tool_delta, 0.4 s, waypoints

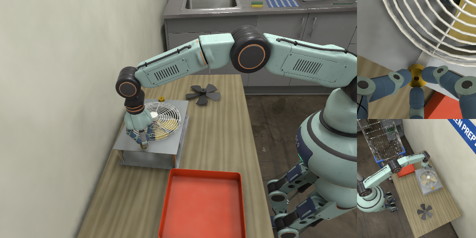R -173 622 604, 0 100 0, 98 0 -19, 16, tips 0 -15 147, 15 7 148, -14 8 147. Base. Camera 1563, -5 65 75, 100 7 0

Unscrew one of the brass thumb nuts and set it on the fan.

R500500495500500573499t500500500i498501499m500500500 B500500500
